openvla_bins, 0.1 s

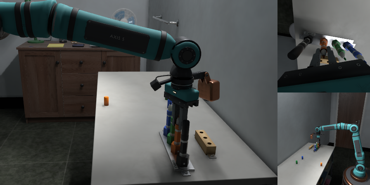R 126 96 884, -2 95 32, -50 -29 81, 22. Camera 478, 3 -95 -32

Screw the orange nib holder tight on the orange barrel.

128 128 128 127 168 141 37
